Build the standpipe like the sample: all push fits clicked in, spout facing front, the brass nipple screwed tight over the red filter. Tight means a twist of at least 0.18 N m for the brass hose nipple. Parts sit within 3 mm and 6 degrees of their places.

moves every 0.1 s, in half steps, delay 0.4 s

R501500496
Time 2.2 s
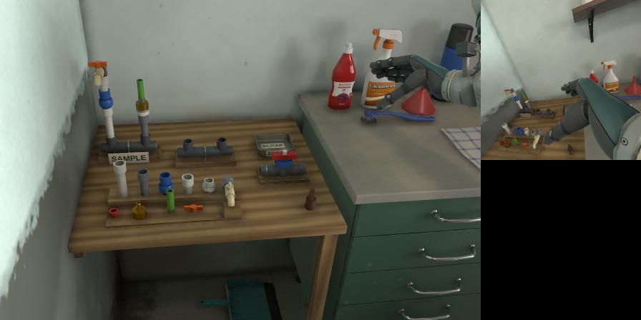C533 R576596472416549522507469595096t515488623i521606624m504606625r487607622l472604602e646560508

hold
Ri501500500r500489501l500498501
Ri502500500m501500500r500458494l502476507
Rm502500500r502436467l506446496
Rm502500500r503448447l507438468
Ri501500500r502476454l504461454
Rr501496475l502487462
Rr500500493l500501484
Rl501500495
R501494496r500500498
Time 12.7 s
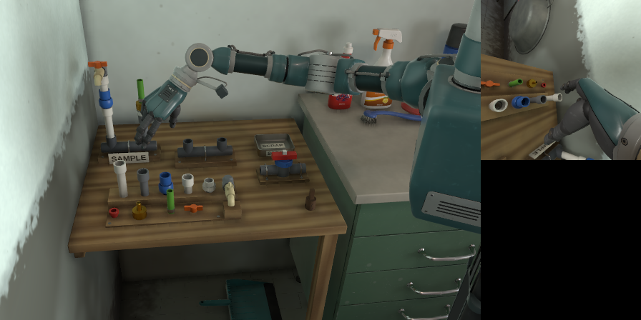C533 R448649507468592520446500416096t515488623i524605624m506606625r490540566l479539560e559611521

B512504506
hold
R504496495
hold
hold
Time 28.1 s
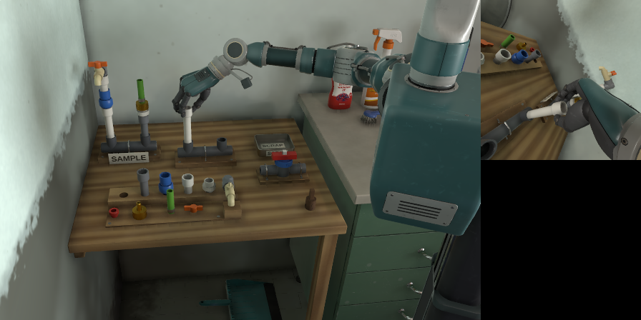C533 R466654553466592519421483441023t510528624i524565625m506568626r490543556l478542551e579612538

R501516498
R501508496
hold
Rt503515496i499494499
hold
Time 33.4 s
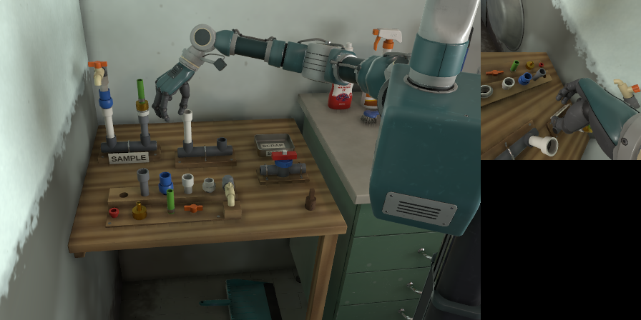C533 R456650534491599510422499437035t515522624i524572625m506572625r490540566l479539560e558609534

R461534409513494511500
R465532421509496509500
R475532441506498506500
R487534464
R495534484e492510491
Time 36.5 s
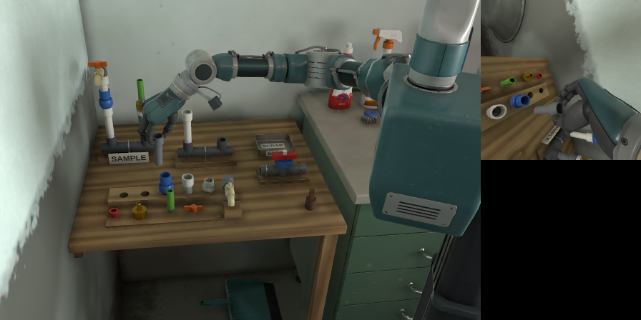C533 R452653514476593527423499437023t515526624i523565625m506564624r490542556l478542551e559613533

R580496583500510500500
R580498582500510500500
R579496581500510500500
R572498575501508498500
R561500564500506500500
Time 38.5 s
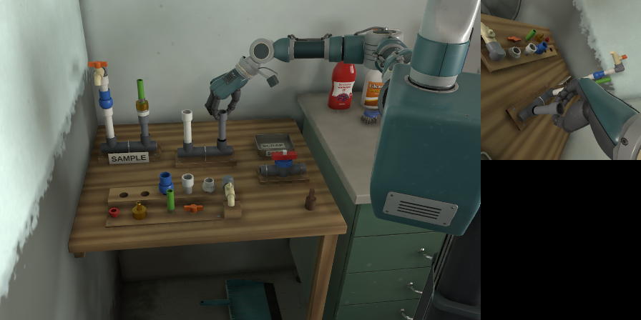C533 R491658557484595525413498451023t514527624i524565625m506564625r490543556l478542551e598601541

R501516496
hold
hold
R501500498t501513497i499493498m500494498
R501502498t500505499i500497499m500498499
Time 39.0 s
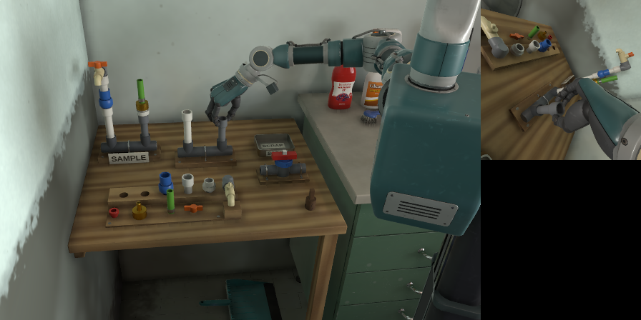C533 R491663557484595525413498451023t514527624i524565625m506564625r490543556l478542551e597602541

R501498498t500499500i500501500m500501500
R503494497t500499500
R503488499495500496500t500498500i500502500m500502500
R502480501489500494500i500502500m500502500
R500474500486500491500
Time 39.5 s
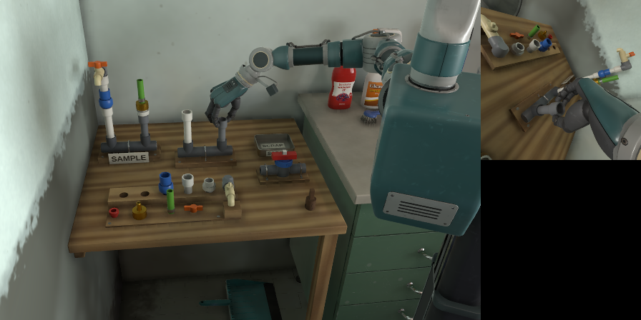C533 R491664557484595525413498451024t514526624i524566625m506564625r490543556l478542551e597603541

R500474500486500491500t501503500i500497500m500498500r500497510l501497508e480496502
R501478498486500491500t501509500i500491500m500492500
R502482501486500491500t501512500i500489500m500490500
R503492499484500491500t501510500i500495500m500496500
R500496500484500491500t500503500i500496500m500496500l500500501
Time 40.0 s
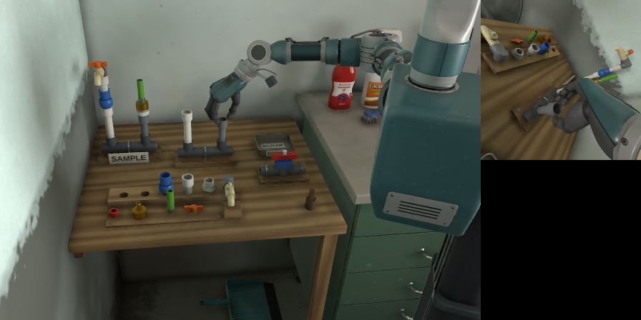C533 R491660557488598518413499451029t514524624i524568625m506567625r490543556l478542551e595603541

R500502500486500491500t500503500
R498500499488500492500t501510497i499493498m500494498r500501499l500500499
R501500498491500495500t500501500i500499500m500499500r501500500l501500500
R501500496t501506498i499497499m500497499
R503504497t501512496i499494498m500495498r500500497l501501498
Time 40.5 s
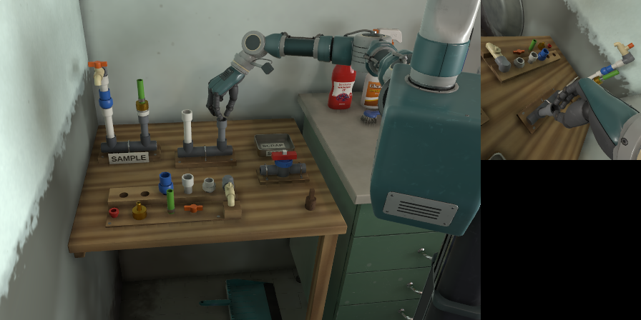C533 R491658557496600505413499451008t515535624i524558626m506558625r490540566l479539559e590603541

R501508496t500497501i500502500m500502501r499500500l500500501
R501516496t499494502r500500501l500500501
R501522498r500500502
R503530499
R503538499t500495502i501505503m501504502
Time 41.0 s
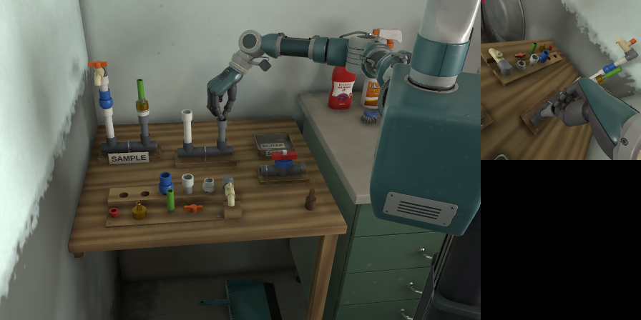C533 R491659557499600500413499451000t516544622i523553624m506553623r490540564l479539558e587605541

R504544501
R506546502t501495502i502508504m501506503
R505548504i502511504m501507503
R507546504t501495501i502513505m501508504
R508532503i502515505m501509504
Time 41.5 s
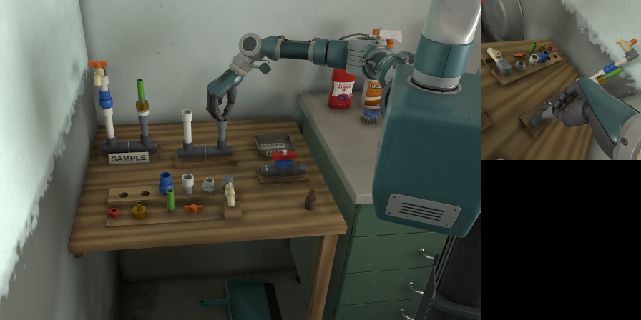C533 R491660556497600499413497452000t514539624i523550623m506553623r490540566l479539560e586606540

R508514503t501492501i502518505m500513505
R506494502t501487501i502523504m500517504
R502478501t501484502i502524504m500517504
R499478497t501487501i501519502
Rt500500499i500499500m500500499
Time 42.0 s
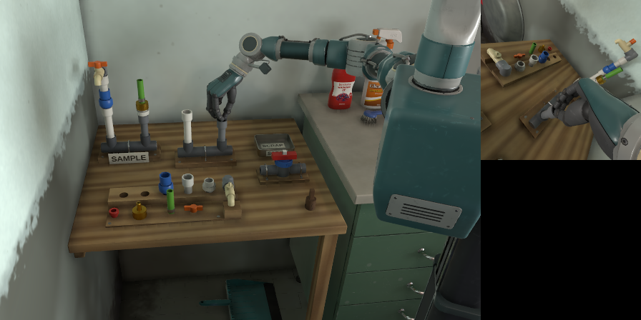C533 R491660557497600499413497452000t515539624i523551623m506554624r490540566l479539560e586606540

Rt499505499i499489498m500493498
R504496495i499488498m500492498
hold
R499488496502498501500t500499500i500499499m500499499
R497472491504496501500
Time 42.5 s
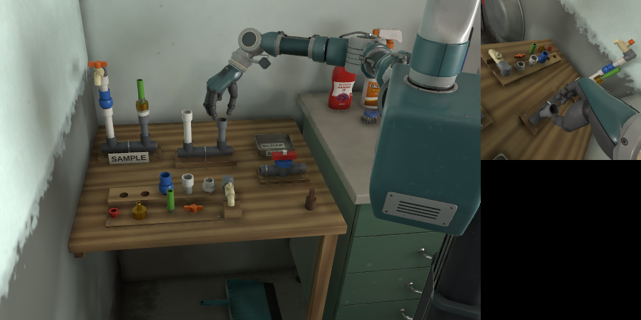C533 R491657557499600500413499451029t516527624i524573627m506570627r490540566l479539560e587605541

R487466475505494504500t500495500i500504500m500504500
R472478451506490506500m500504500
R457496427509484509500t500494500i500506500m500506500
R445514412513480513500t500494500i500506500m500506500e472512497
R442526403515476513500
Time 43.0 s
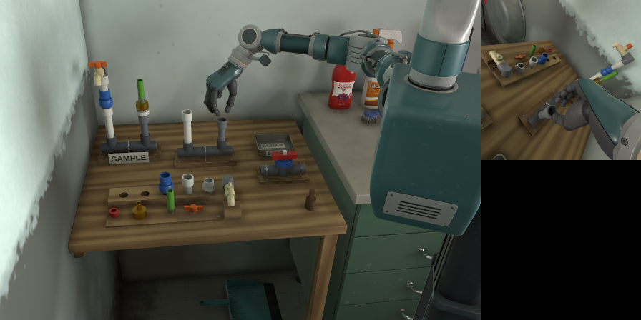C533 R491654556499600501413499450020t515529624i524564625m506564625r490540566l479539560e587604541

R442530403515474513500t500495500i500506500m500506500
R442532401516472516500i500504500m500504500
R442530403516472516500
R442530403516474516500
R442530403515476513500e443526481
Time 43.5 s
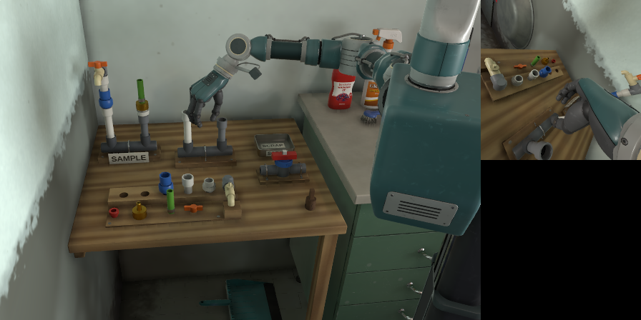C533 R478655538488599510423498437036t515522624i524572625m507572625r490540566l479539560e582606540

R446528408513480513500
R449524418509484509500
R463526439506490506500
R479532461
R491536482
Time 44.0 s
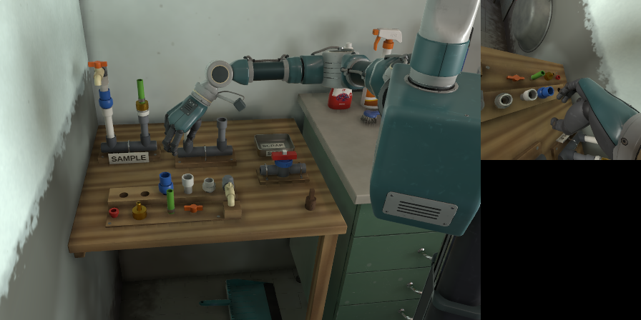C533 R463663514474595519439499421042t514519624i524575625m507575625r490540566l479539560e570613536

R498534493
R501534496t501505500i500495500m500494500
R501534496i500489500m500489500
R501532496t500505500m500495500
R503528499t500504500i500495500m500494500
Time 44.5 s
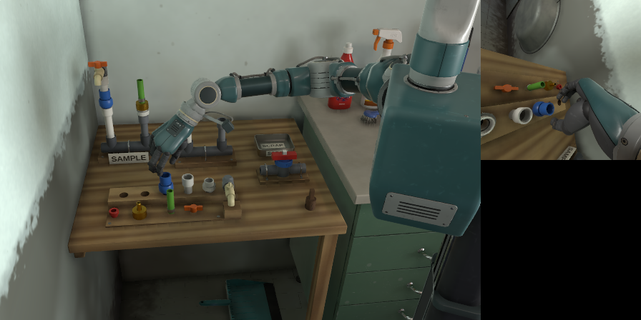C533 R455671503469593521444500417042t514519624i524575625m507576625r490540566l479539560e561618532

R503518499t500503500i500498500
Rt500503500
Rt500503499i500498499m500498499l500500499
Rt501511497i499494498m500495497r500500497l500500498
Rt502518495i499491497m499492496l501500497
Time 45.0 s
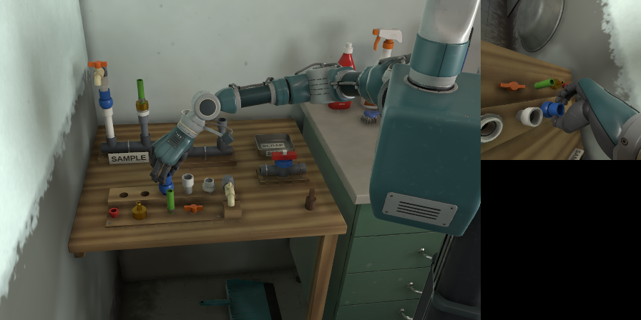C533 R455679503469593521444499417027t515524624i524566625m507567626r490540566l479539560e561622530

Rt502519495m499491497r500500497
Ri499491498r500500497l501501497
Rm500491497r500500497
Rr500500497l500500498
R501498498r500500497l500500498
R501486498
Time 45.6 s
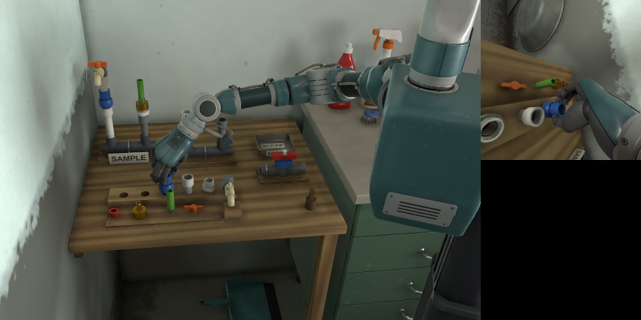C533 R455680503469593520444499417023t515527624i524564625m506566625r490540563l479539557e561622530

R501472498t501518495r500501497l500501498
R501448498
R502432501500504500500e502468513
R503412509500508500500r500501499l500501498
R506402521500510500500
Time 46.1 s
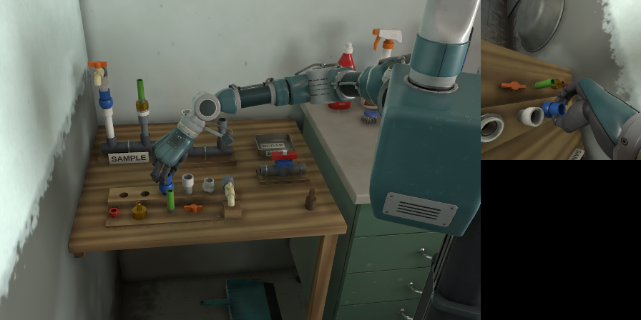C533 R455678503469593520444500417023t515526624i524564625m506566625r490540559l479540554e561622530

R508400539502512501500
R513408555500516500500r499501499
R518422573500518500500
R520434587500518500500
R522444594502518501500
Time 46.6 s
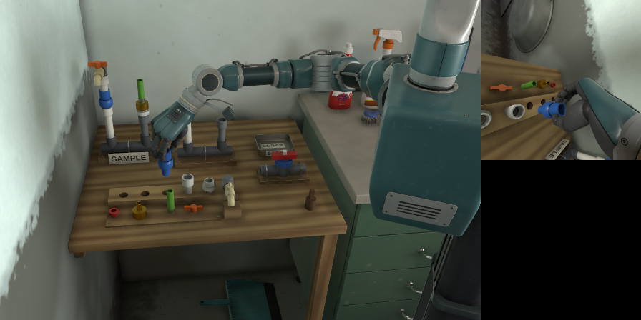C533 R456659507470593522439499420023t515526624i524564625m506566625r490541557l478541551e562615534

R521450595502518501500
R522452598500516500500e524474510
R521454595500514500500e516476508
R520460587502512501500e511480506
R517468571502510501500
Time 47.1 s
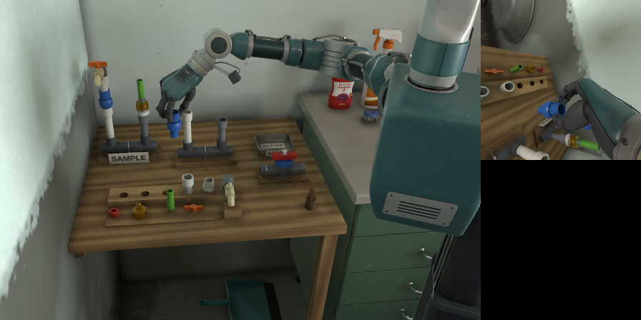C533 R461642527473593527428499430023t515526624i524564625m506566625r490542556l478541551e569607538

R513488551502508501500
R509508530
R504514512
hold
hold
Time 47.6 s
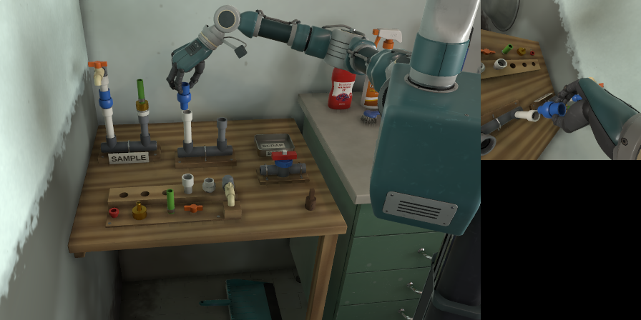C533 R465632550476593529421499439023t515526624i524564625m506566625r490542556l478541551e573601540

hold
hold
R501506496497500497500
R499512496494500494500
R499514496494500494500
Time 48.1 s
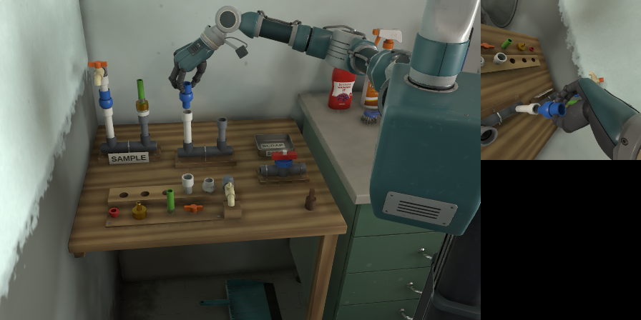C533 R466634553476592530420499439023t515527624i524564625m506566625r490542556l478541551e574602540

R501512496
R503516497
R503522497
R503526497
R501526496
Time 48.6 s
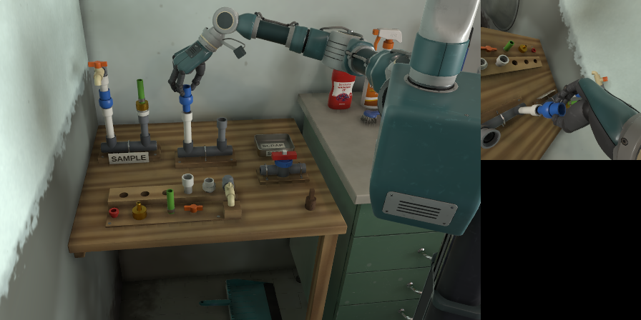C533 R465637552480594527420500439023t515527624i524564625m506566625r490542556l478541551e572602539

R501514496
hold
hold
hold
R501502498t501509498i499495499m500495499
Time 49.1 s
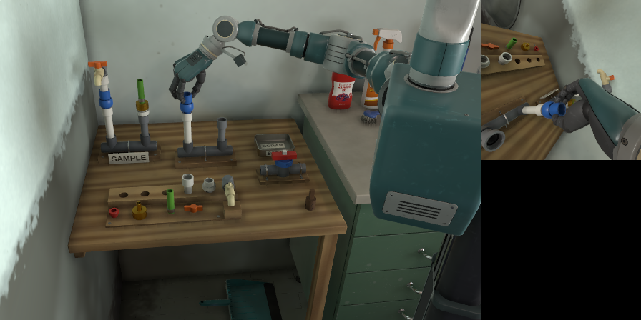C533 R466643552480594527420500439023t515526624i524563625m506566625r490542556l478541551e572604539

R501504498t501500500i500499500m500499500
R501500496t500499500i500501500m500501500
R501496496t500499500i500502500m500502500
R502490501495500496500t500499500i500503500m500503500
R501480503488502492500
R499472504485500489500
